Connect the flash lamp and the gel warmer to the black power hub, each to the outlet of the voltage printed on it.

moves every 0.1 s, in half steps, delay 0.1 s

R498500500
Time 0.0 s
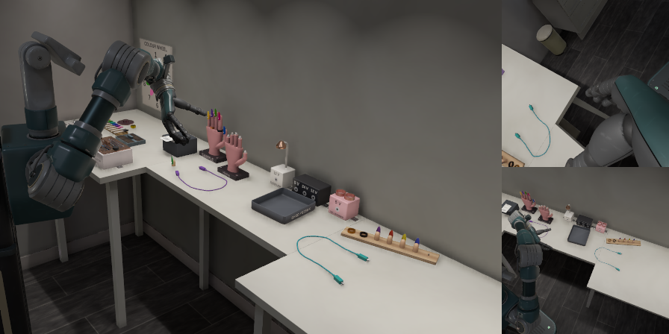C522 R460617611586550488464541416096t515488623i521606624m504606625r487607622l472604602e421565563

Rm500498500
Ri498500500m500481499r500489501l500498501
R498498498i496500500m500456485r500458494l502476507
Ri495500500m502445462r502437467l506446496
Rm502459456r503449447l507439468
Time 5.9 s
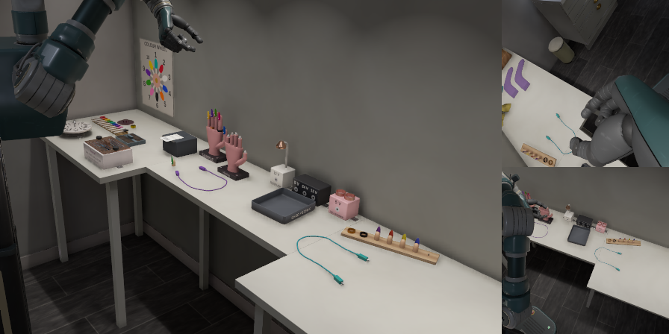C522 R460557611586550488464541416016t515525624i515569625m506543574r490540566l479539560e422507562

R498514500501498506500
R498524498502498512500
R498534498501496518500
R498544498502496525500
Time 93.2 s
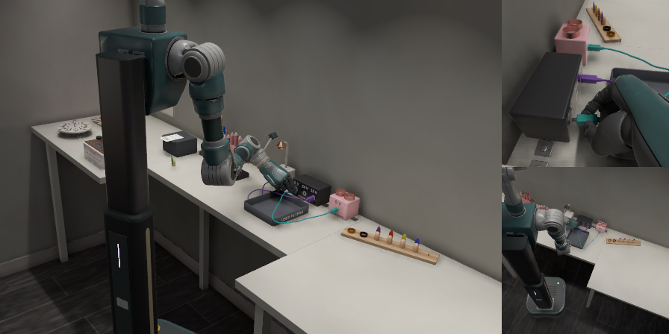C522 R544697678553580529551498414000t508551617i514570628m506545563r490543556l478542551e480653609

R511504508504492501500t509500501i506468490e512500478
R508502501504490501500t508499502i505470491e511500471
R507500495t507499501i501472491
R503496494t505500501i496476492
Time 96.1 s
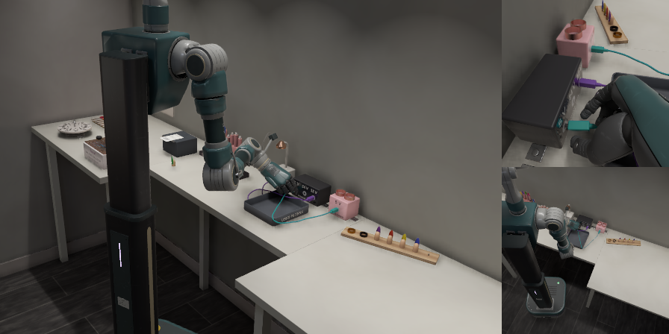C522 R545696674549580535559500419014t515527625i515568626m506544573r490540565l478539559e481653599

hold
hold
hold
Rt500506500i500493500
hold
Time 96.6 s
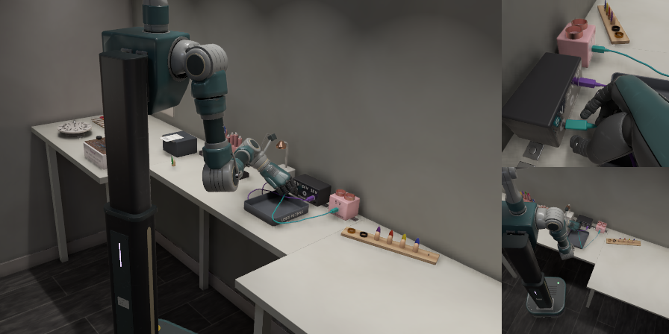C522 R544697673548580536560500420014t515527625i515567626m506544574r490540566l479539559e480653597

Rt500506500i500493500
Rt500506499i500498499
Rt500506499
Rt500505500i500499499
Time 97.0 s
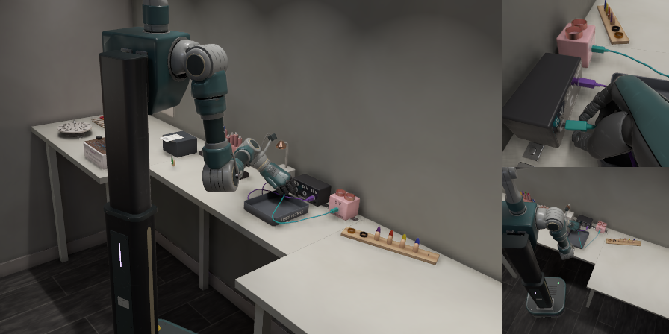C522 R544697673548580536560500420003t515535624i515562626m506544574r490540566l479539559e480653597

Rt500502499i501494499
Rt501506498i502489498m500499498r500500498l500500498
Rt501511496i502485496m500500497r500500497
Rm500500497l501500497
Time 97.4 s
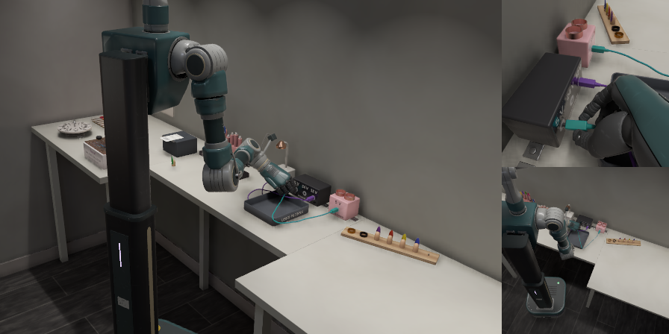C522 R544697673548580536560500420001t515536624i516560626m506544572r490540564l479539558e480653597

Ri502486495m500500497r500500497
Rm500500497r500500497l501501498
Ri502487496m500500497l500500498
Rm500500497r500500497l500500498
hold
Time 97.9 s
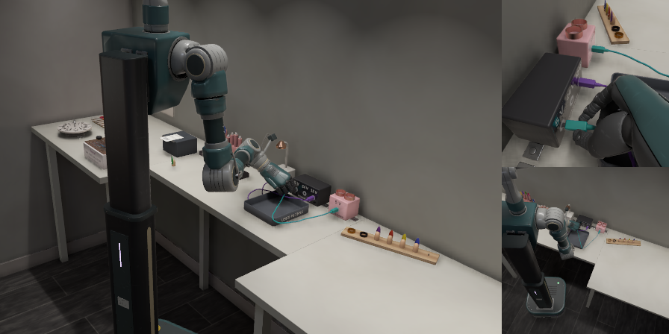C522 R544697673548580536560500420001t515536624i516560626m507544568r490540560l479540554e480653597

Rm500500497r500501497l500501498
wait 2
Rm500500497r500501498l500501498
R496500501
R495500503
R495498505m500501499r499501499
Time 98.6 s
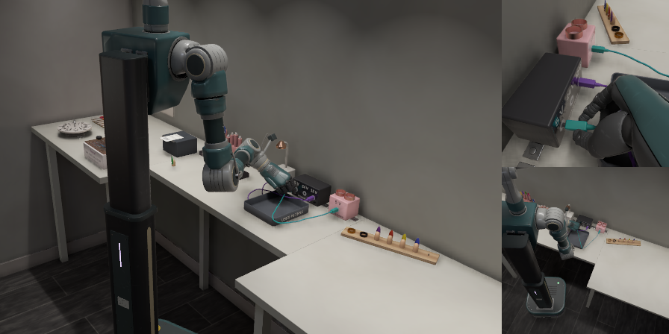C522 R544697673548580536560500420001t515536624i515560626m507544563r490542557l478542551e480653598

R495498505
hold
R497500504
hold
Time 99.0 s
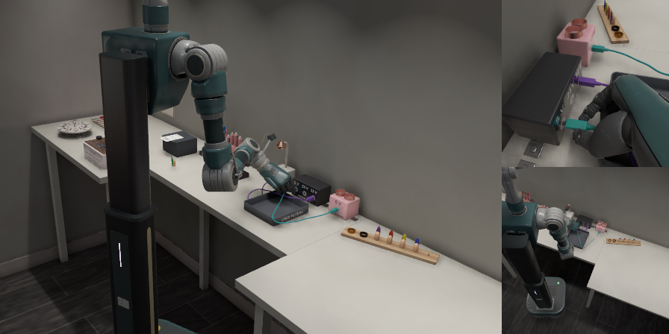C522 R544697674548580536560500420001t515536624i515560626m507545562r490542556l478542551e480653598

hold
R497498504t501514495i503483494m500500501
R497498506t502523491i505474489r500500501l500500501
R497498508t503528487i506469485r500501500
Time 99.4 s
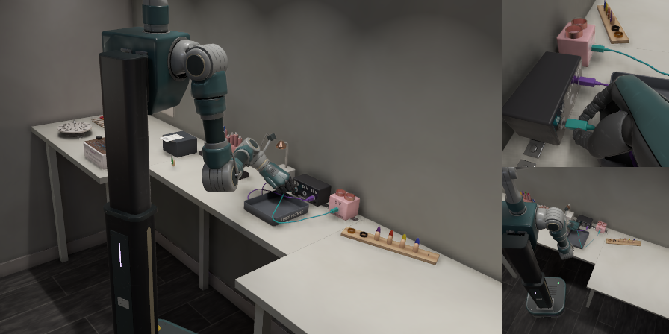C522 R544697674548580536560500420001t516537624i515560626m507545563r489542556l478542551e480654598

R499500508
R500498510502500498500l501500499
R502498512
R504498513
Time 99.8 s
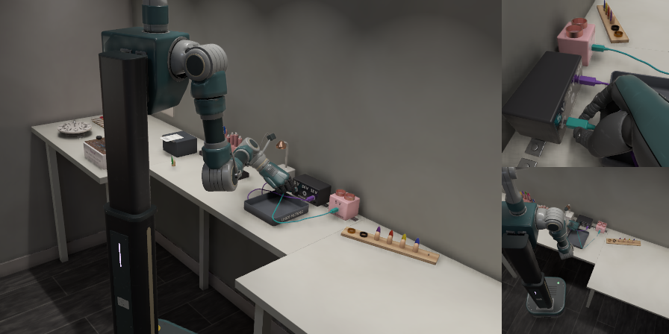C522 R543697675549580536559500419000t516539623i515560626m507545563r490543556l478542551e480654599

R508498515500500500500
R509498518500502500500
R509498520
R511498520502500498500
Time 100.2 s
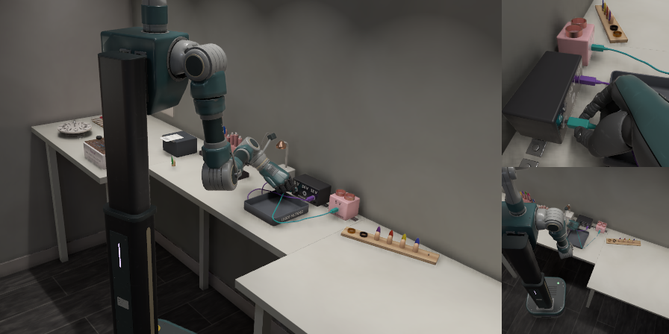C522 R544697675549580534558500418000t515540623i515562626m507545563r490543556l478542551e480654601

R511498520
R511498520
hold
hold
R511498520
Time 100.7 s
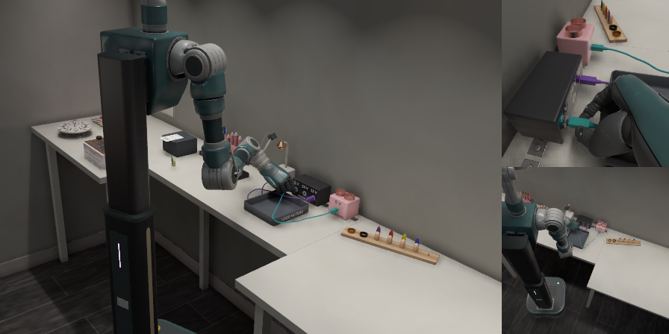C522 R544697675549580534557500418000t514541622i515562626m507545563r490543556l478542551e480654602

R513498522
R512498524
R514498527
hold
hold
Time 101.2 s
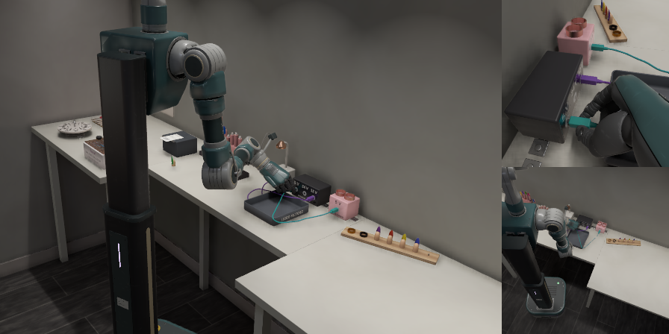C522 R544697676549580534557499418000t514542622i515563626m507545563r490543556l478542551e480654603

hold
hold
R506496513
R501496506
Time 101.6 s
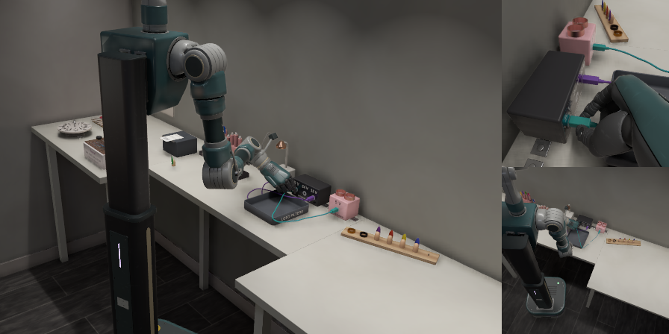C522 R544697676549580534557500418000t515542622i515564627m507545563r490543556l478542551e480654603

R498496500
R495496495
R495496495
hold
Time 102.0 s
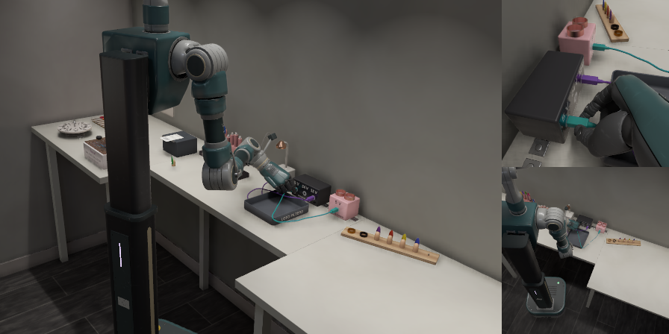C522 R544697676549580535558500419000t516541623i515563626m507545563r490543556l478542551e480654601

hold
Rt502520491i506469487l500500501
Rt500506497i503483494m500500502r500500503l501499503
Rt499490501i501500498m500499506r501496506l501498507
Rt498485501i500507499r500498505l500498505
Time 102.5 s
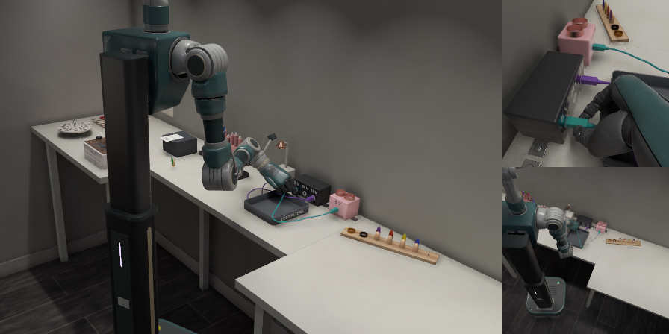C522 R544697675549580535558500419000t517539623i515562626m507545564r490543558l479541553e480654600

Rt498484501i499508499r500499503l500499503
Rt499490501i499507500m499500502r500500504l500500502
Rt500497500i500502500m499500502r500500503
Ri500499500
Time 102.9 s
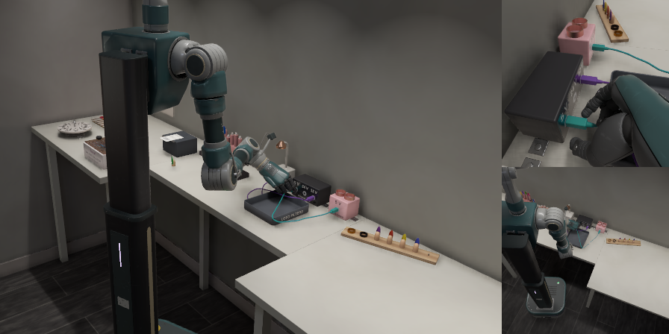C522 R544696676549579536558500419019t515524624i515571625m506544570r490540564l478539558e479654600

Rt500501500m500500502r500500502l500500501
Rm500500502
R498498500m500500502
Rm500500502l501500501
R494488497m500500502e507498495
R489474492
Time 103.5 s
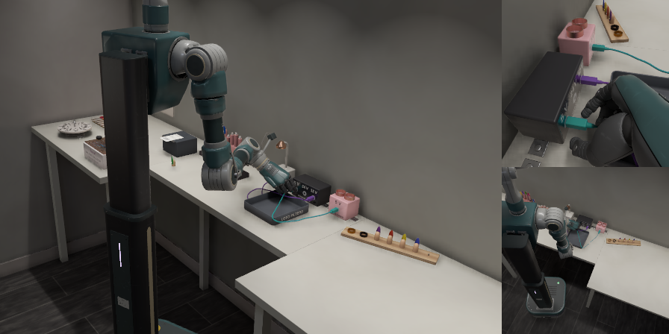C522 R544696675549579535558500419017t515525624i515569625m506544573r490540566l479539559e480654600

R478454484m500500501
R468438475
R457424465
R452418460e484498461
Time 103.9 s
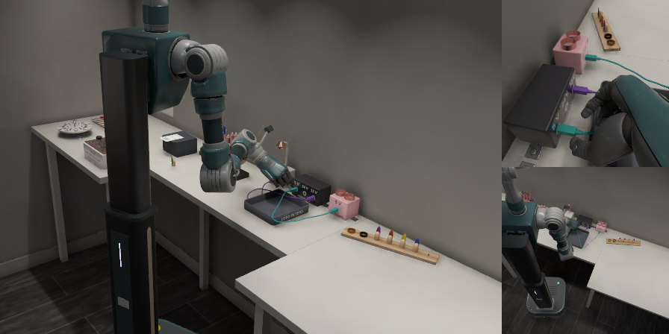C522 R539686672549579536558500419017t515524624i515569625m506544574r490540566l479539560e479653596

R450418460e486496463
R452420460e487496468
R459432465e488496476
R470452475e492498485
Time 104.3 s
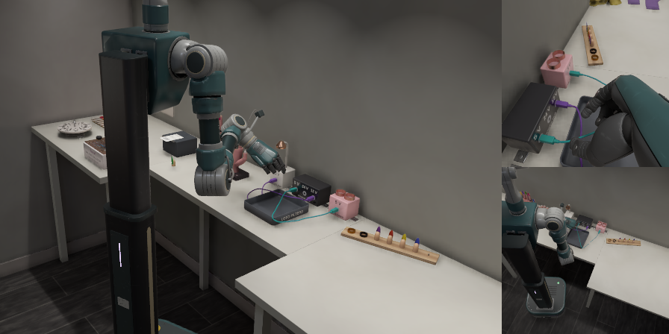C522 R529669662549579536558500419017t515524624i515569625m506544574r490540566l479539560e474653587

R482472487e497498491
R491490494
hold
hold
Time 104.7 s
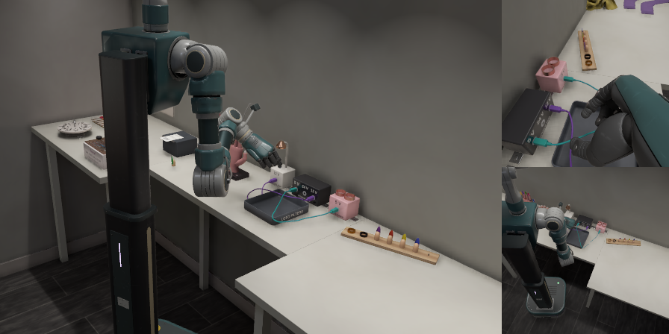C522 R527665660549579535558500419017t515524624i515569625m506544574r490540566l479539560e474652586

hold
hold
hold
hold
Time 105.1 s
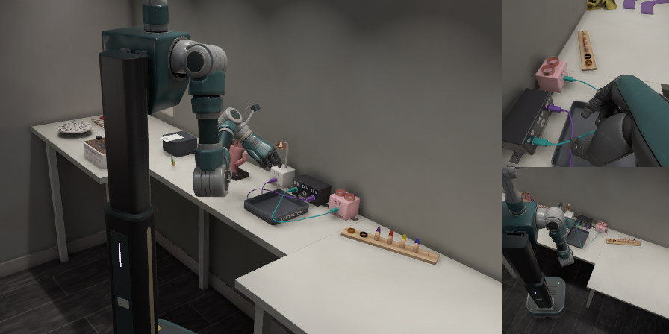C522 R527666661549579535558500419017t515524624i515569625m506544574r490540566l479539560e474652586

R498498500
hold
hold
hold
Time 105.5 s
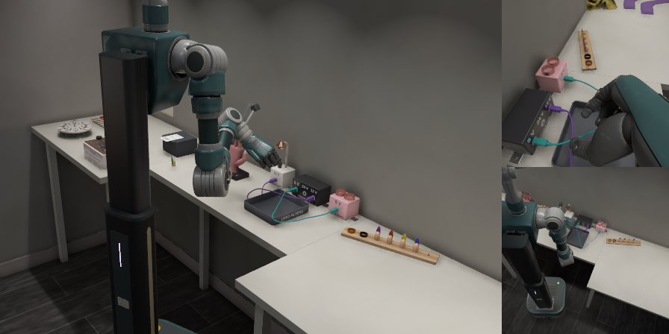C522 R527665661549579535558500419017t515524624i515569625m506544574r490540566l479539560e474652586

done
